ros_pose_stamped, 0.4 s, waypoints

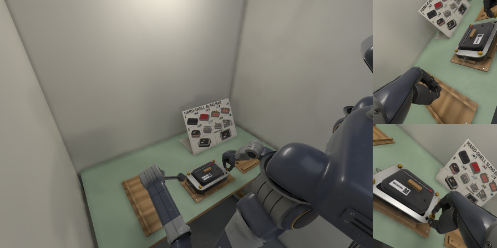R 462 -90 892, 0 0 -100, 100 -1 0, 4, tips 15 33 124, 16 59 126, 7 45 63, -10 43 56, -22 42 51. L 497 300 944, 0 0 -100, -87 50 0, 0, tips 15 -42 124, 24 -50 125, 6 -50 125, -10 -41 60, -21 -40 54. Base. Camera 4 522 1623, 69 -49 -53, -57 -82 3
right_pose: {position: {x: 0.4617, y: -0.0897, z: 0.8917}, orientation: {x: 0.709, y: 0.705, z: -0.002, w: 0.001}}
right_gripper: {position: 0.0043}
right_thumb: {thumb_x: 0.0151, thumb_y: 0.0327, thumb_z: 0.1241}
right_index: {index_x: 0.0158, index_y: 0.0586, index_z: 0.1255}
right_middle: {middle_x: 0.0066, middle_y: 0.0453, middle_z: 0.0625}
right_ring: {ring_x: -0.0104, ring_y: 0.0430, ring_z: 0.0558}
right_little: {little_x: -0.0218, little_y: 0.0415, little_z: 0.0511}
left_pose: {position: {x: 0.4967, y: 0.3002, z: 0.9435}, orientation: {x: 0.500, y: -0.866, z: -0.002, w: 0.001}}
left_gripper: {position: 0.0000}
left_thumb: {thumb_x: 0.0149, thumb_y: -0.0416, thumb_z: 0.1243}
left_index: {index_x: 0.0239, index_y: -0.0502, index_z: 0.1252}
left_middle: {middle_x: 0.0064, middle_y: -0.0503, middle_z: 0.1252}
left_ring: {ring_x: -0.0097, ring_y: -0.0411, ring_z: 0.0603}
left_little: {little_x: -0.0212, little_y: -0.0405, little_z: 0.0545}
base: {forward: 0.0000, left: 0.0000, turn_left: 0.000}

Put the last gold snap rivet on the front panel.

right_pose: {position: {x: 0.4618, y: -0.0903, z: 0.8894}, orientation: {x: 0.709, y: 0.705, z: -0.001, w: 0.001}}
right_gripper: {position: 0.0000}
right_thumb: {thumb_x: 0.0162, thumb_y: 0.0382, thumb_z: 0.1228}
right_index: {index_x: 0.0167, index_y: 0.0527, index_z: 0.1234}
right_middle: {middle_x: 0.0066, middle_y: 0.0443, middle_z: 0.0645}
right_ring: {ring_x: -0.0103, ring_y: 0.0419, ring_z: 0.0570}
right_little: {little_x: -0.0212, little_y: 0.0408, little_z: 0.0516}
left_thumb: {thumb_x: 0.0150, thumb_y: -0.0455, thumb_z: 0.1232}
left_index: {index_x: 0.0234, index_y: -0.0481, index_z: 0.1243}
left_middle: {middle_x: 0.0062, middle_y: -0.0484, middle_z: 0.1242}
left_ring: {ring_x: -0.0098, ring_y: -0.0414, ring_z: 0.0602}
left_little: {little_x: -0.0209, little_y: -0.0405, little_z: 0.0544}
base: {forward: 0.0002, left: 0.0000, turn_left: 0.000}
